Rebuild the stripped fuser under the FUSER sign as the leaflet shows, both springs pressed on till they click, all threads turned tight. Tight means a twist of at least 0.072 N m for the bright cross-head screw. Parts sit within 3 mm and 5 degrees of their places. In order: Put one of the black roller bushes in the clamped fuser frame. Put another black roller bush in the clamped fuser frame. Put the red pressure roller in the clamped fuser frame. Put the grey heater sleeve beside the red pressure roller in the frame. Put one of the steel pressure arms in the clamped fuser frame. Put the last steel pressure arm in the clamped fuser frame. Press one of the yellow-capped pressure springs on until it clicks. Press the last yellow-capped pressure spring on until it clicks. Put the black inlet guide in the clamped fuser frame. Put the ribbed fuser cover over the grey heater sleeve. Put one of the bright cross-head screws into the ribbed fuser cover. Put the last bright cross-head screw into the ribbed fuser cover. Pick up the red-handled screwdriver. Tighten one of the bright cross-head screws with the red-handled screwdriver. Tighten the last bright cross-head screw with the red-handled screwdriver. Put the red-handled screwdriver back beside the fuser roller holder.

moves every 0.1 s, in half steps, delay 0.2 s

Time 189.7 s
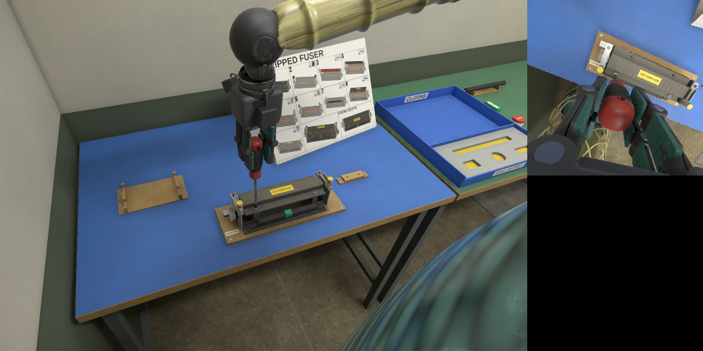C544 R499606377500600500583500555031e613520401

R500508498500466500500
R500508498500518500500
R498506500500568500500e500496500
R499506504498594500500
R499506504498602500500e496496499
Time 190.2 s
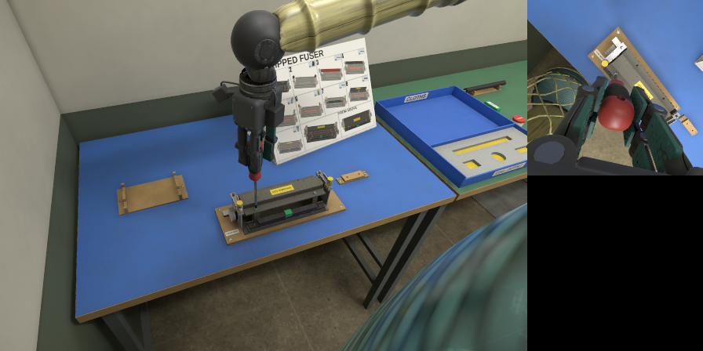C544 R499607376499600500564500577031e613521401

R500506500500604500500
R502506500500604500500e498494498
R500506500500604500500
R498506500500602498500e496494501
R498506500500602498500
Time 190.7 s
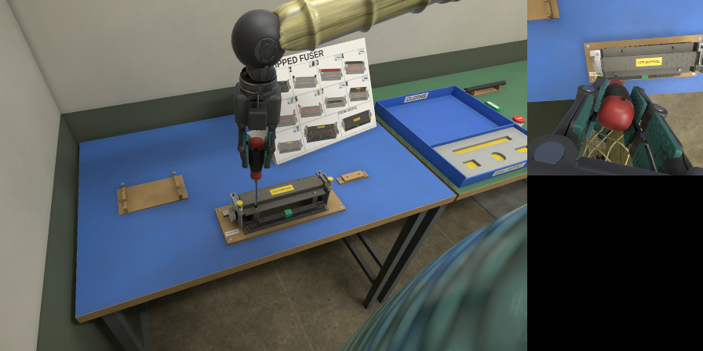C544 R499607377499600500600501492031e613519401

R501506504498604500500e500494498
R504506501500604502500
R504506501500604500500e502494498
R502506498500602500500
R502506498500602500500e496494497
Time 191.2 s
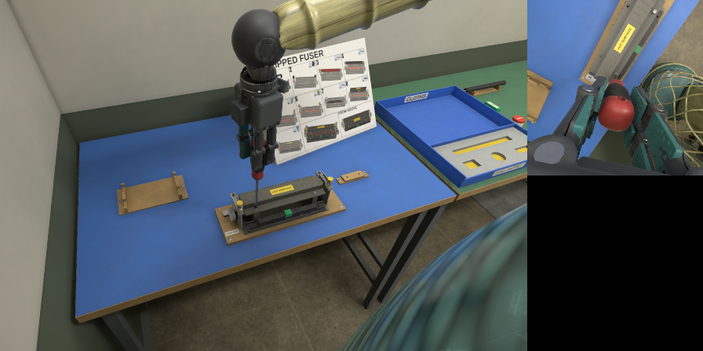C544 R499607377499600500551500414031e613516400

R502506498500604500500
R502506500498604500500e496492497
R502506500498604500500
R503504496500604500500e495492497
R499504496500604498500
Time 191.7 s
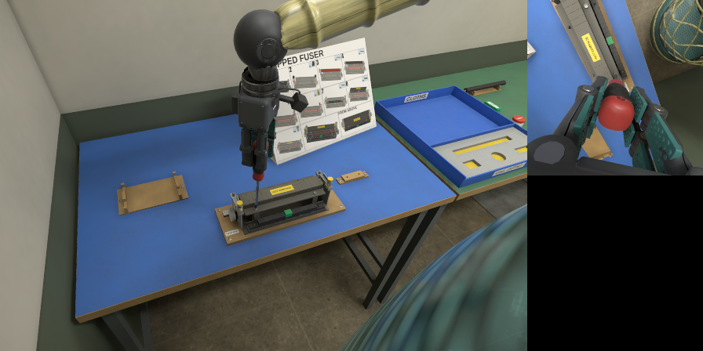C544 R500607377499600500459499409031e613514399

R498504500498604498500e492492500
R500504500498602500500
R501504496500602500500e497484495
R501504496500604500500e493486496
R499504496500604500500
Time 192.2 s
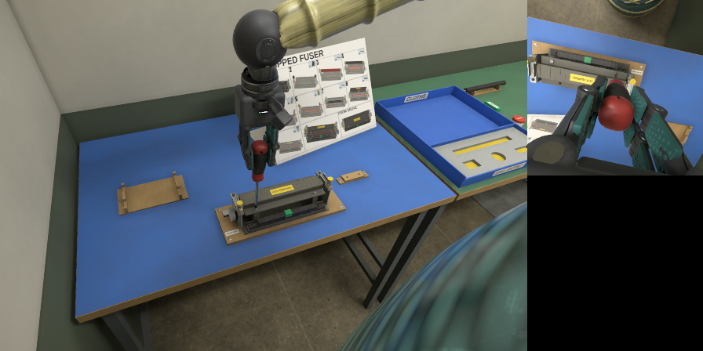C544 R500607377500600499402499480031e612510398

R499504496500602500500e491486496
R498504500498584500500
R500504502498546500500
hold
hold
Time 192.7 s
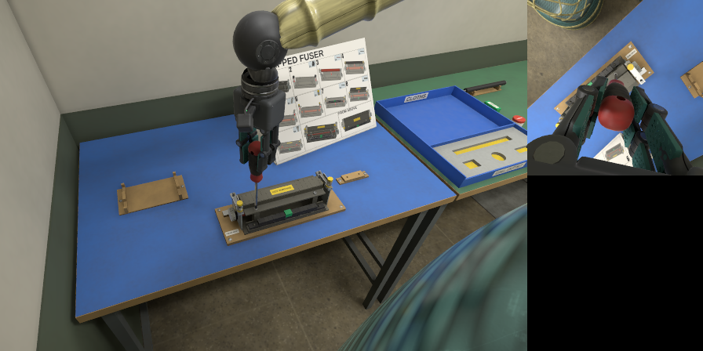C544 R500607376499600500420500560031e610506397

R500500498
R498496500500494498500
R498496500500458498500e501508504
R502496500500420500500
R502498500500404500500e509516504
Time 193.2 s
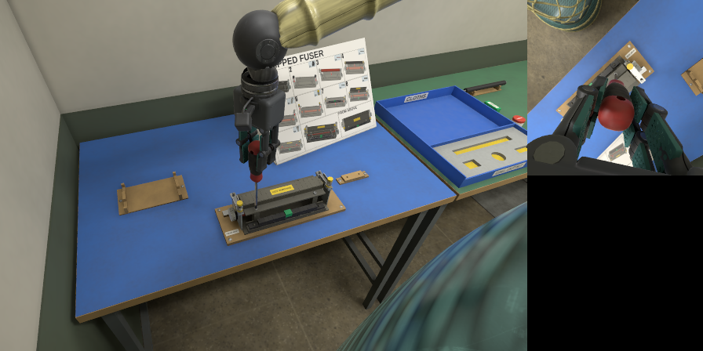C544 R499607377500600500418500557031e610506397

R502500502500400500500
R500500502500398500500e505518505
R500498502500400500500
R500500502500400500500e503516505
R498500502500400500500
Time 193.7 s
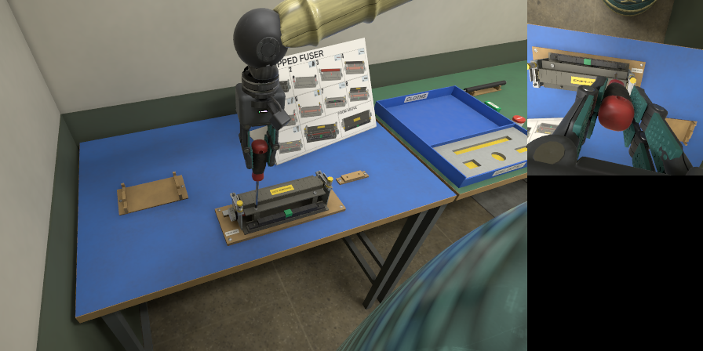C544 R500606377500600499405500469031e612510398

R498500502500400500500e501514504
R498500500500400500500
R499500496502398500500e503516505
R498498498502400500500
R498498502500400500500e502510502
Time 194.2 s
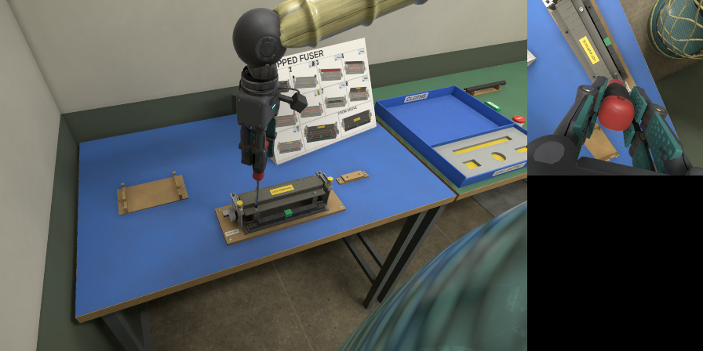C544 R500607378500600499471499404031e613513399

R498498500500400500500e504514503
R498500500500400500500
R496500499500400500500e497510504
R496500499500400500500
R496500497500398500500e499512504
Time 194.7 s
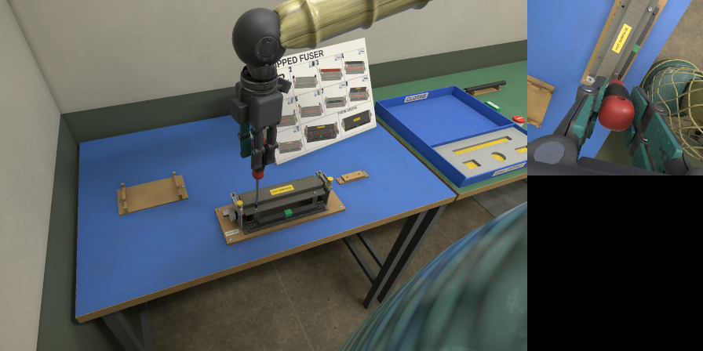C544 R499606378500600500561500421031e613517400

R498498498500398500500
R498500498500398500500e501514504
R497498495500400500500
R499500496500400500500
R499500496500398500500e504512503
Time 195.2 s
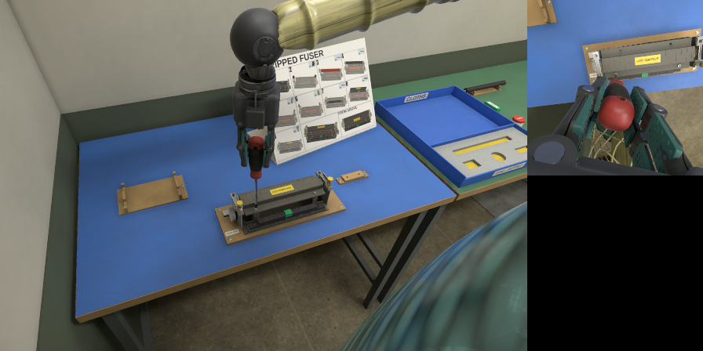C544 R499606377500600500600500505031e613520401

R501500496500398500500
R501498496500402500500
R501502496500432500500e504512503
R498508498500476500500
R498508500500530500500
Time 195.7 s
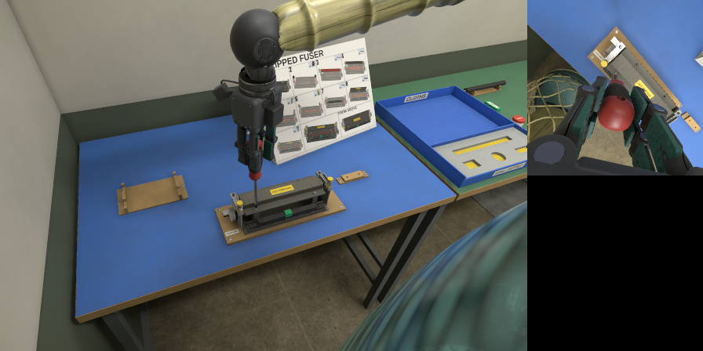C544 R499606377500600500557500582031e613521402

R497506504498576500500
R497506504498598500500e502492498
R500506502500604500500
R500506498502604500500e502500500
R500506502500604500500
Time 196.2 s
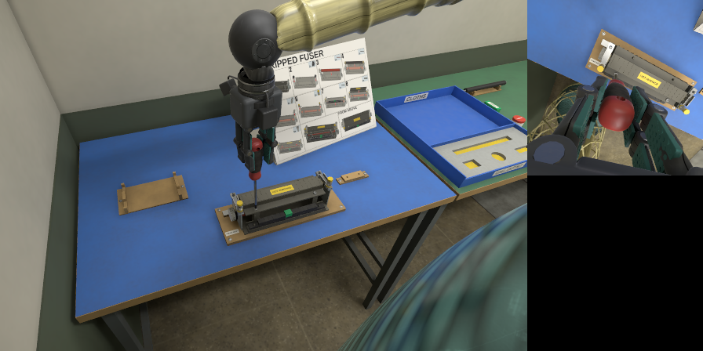C544 R498607377500600499589500545031e613521402

R500506502500604500500
R502506500500602500500e500492498
R502506500500604500500
R502506500500602500500e502496498
R502506500500602500500
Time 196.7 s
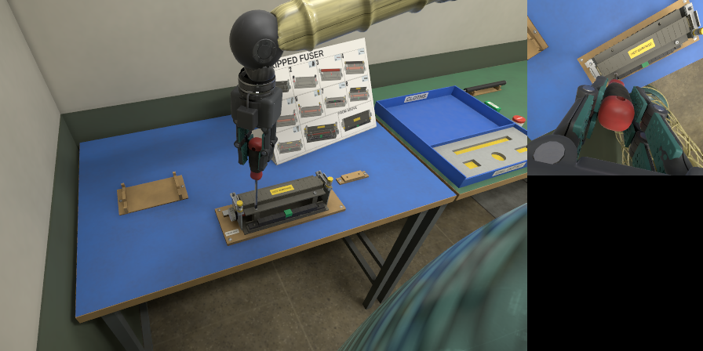C544 R499607377500600500588500452031e612519401

R502506500500604500500e502494498
R502506500500604500500
R502506498500602500500e500492498
R502506498500602500500
R502506500498604500500e498492498
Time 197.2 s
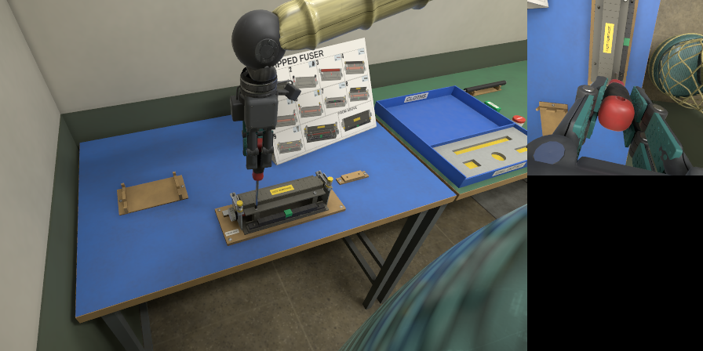C544 R499607377500600500512500401031e613516400

R502506500498604500500
R503506496500602500500e496490497
R503506496500602500500
R502506498498604500500e495492497
R500504498498606500500e490494498
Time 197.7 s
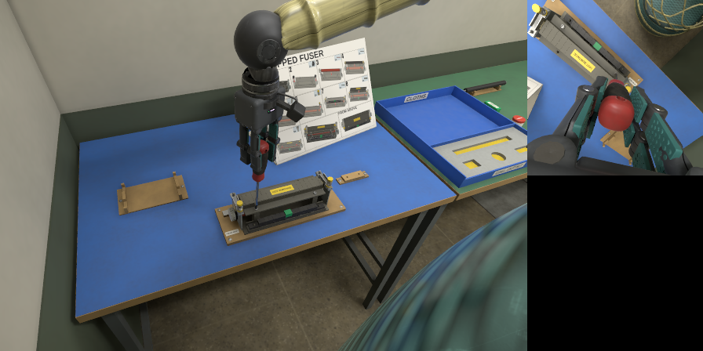C544 R500607377499600500426500433031e613513399

R498504500498602498500
R496504499498604498500e488488500
R497504495500604498500
R501504494502602500500e493484494
R500504498500578500500
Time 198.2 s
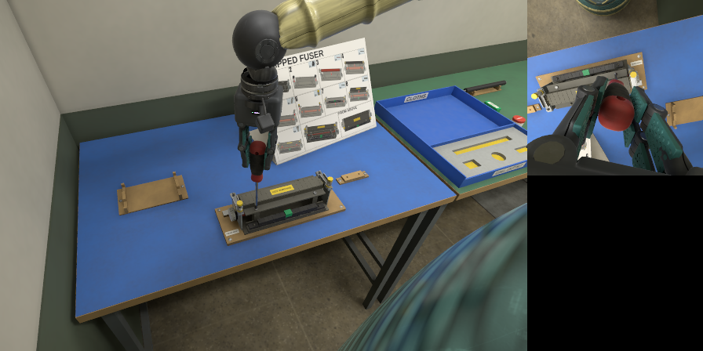C544 R499607377500600499403500523031e611510398

R500504502498536500500
hold
hold
hold
R500500498
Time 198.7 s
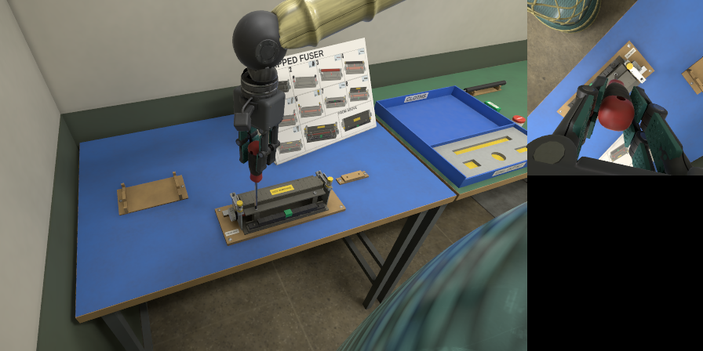C544 R499607377500600499421500562031e610507397

R502496498500494500500
R502496500500458500500e504508501
R500496500500420498500e503518507
R500500500500404498500
R502500502500400500500e505514503
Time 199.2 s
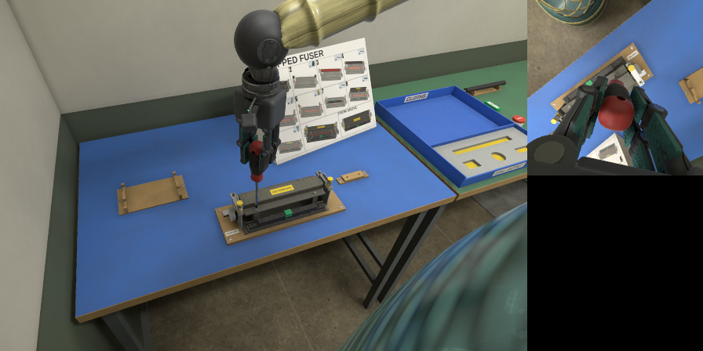C544 R500607376499600500410500543031e611508397

R502500500500400500500
R502500502500400500500e504514503
R498500502500400498500e501516506
R498500502500398498500
R496500501500398498500e497512505
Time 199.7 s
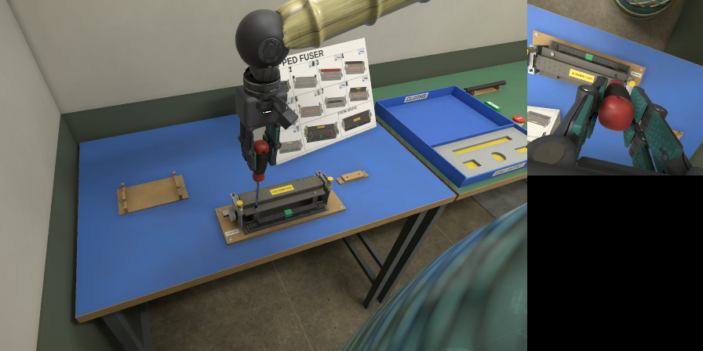C544 R500607377499600500412499452031e613512399

R500498502500398500500
R498498502500400500500e504512503
R498500500500398500500
R496500499500398500500e499512504
R496500499500398500500
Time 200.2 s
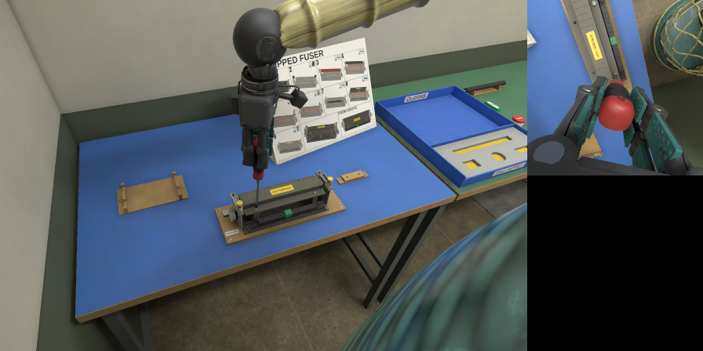C544 R500607378500600499489499401031e613515400

R498500498502398500500e501512504
R496498499500400500500
R496500497500400500500e501512504
R496500497500400500500
R498498498500400500500e504512503
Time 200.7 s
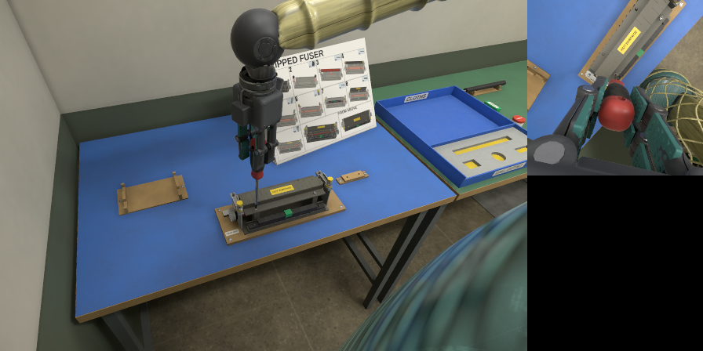C544 R499607378500600500575500434031e613518401

R499498496500400500500
R499500496500398500500
R499500496500398500500e504510503
R499500496500400500500
R501500496500400500500e504514503
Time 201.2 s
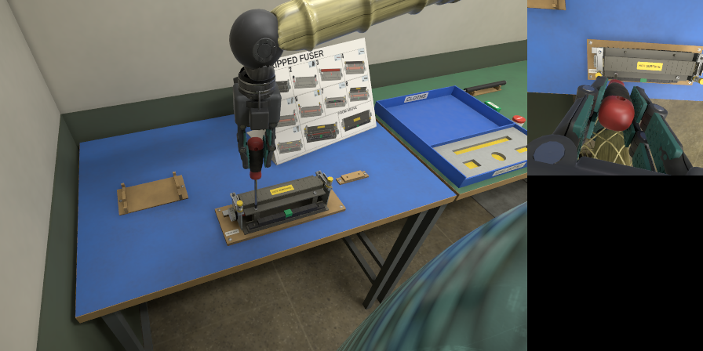C544 R498607377500600500597500524031e613520401

R500500498498402500500
R500504498500432500500
R498506498500476500500
R498506498500530500500
R502506502498574502500e502504498
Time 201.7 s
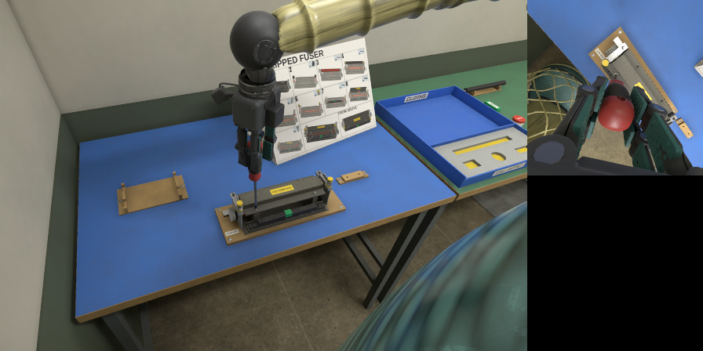C544 R499607376500600500553500585031e613523402

R501506504498596502500
R499506504498604500500e498498500
R500506500500604500500
R500506500500604500500e496492497
R500506500500602500500e496496499
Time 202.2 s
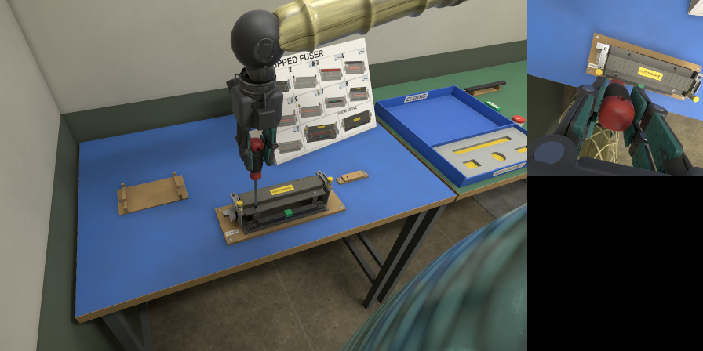C544 R499607377500600499596501527031e613522402

R500506500500602500500
R500506500500604500500e496496499
R502506500500604500500
R502506500500604500500e500494498
R502506502498604500500
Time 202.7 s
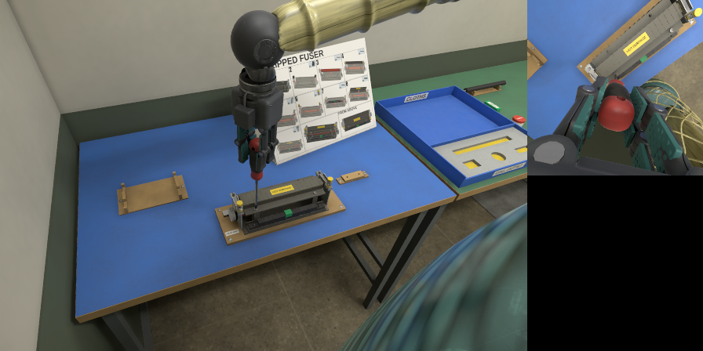C544 R499607377500600500578500437031e613519401

R502506502498602500500e498494498
R502506498500604500500
R504506499500604500500e496494497
R502506498500604500500
R503506496500604500500e496490497
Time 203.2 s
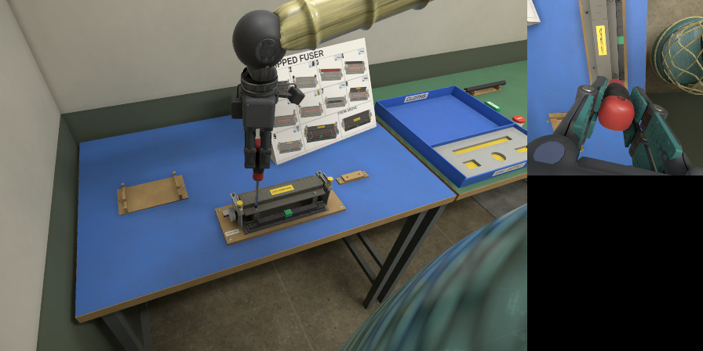C544 R499607377499600500493500400031e613516400

R499506496500604498500e492494500
R498506500498602498500
R500506500498602500500e496490497
R501506496500604500500
R501506496500604500500e498488498
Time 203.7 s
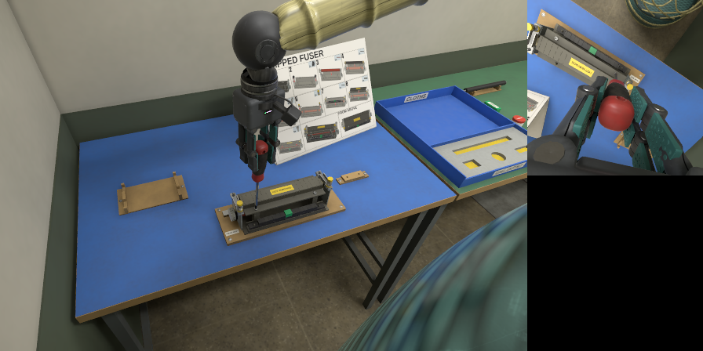C544 R500607377500600500414500448031e612513399

R500506500498604500500
R500506500498604500500e492492498
R501506496500604500500
R500506498500578500500e495490497
hold
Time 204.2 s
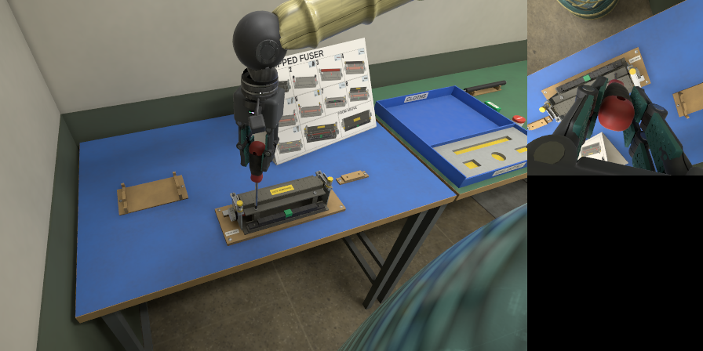C544 R500607377499600500409500541031e611510398

R498506502498510498500
hold
hold
R500504498
R500500498
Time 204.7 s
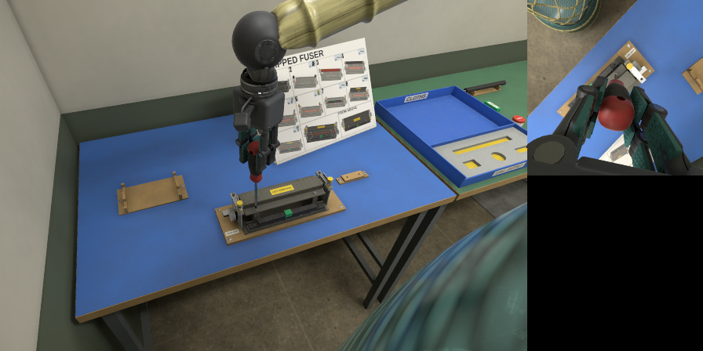C544 R499607377500600499422500562031e610508398

R502496498500494500500
R502496498500458500500e506508501
R500496500500420498500e505518507
R500498500500404498500
R501500504498400500500e505514503
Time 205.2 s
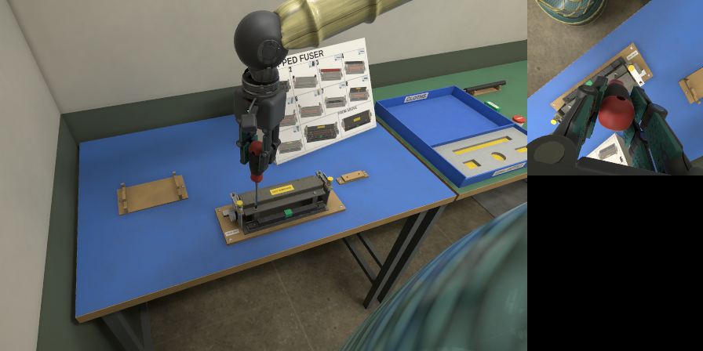C544 R500607376499600500410499543031e612509398

R502500502500400500500
R500500502500400500500e503514505
R500500502500398500500
R498500502500400500500e502512502
R500500498502400500500e500512502
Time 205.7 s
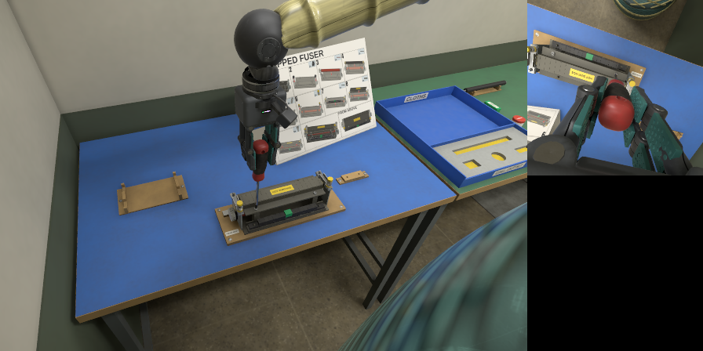C544 R500607377500600499412499452031e613513399

R500500498502398500500e502512502
R496498501500400498500e499514506
R496500501500398498500
R498500500500400500500e500508502
R496498499500400500500e501512504
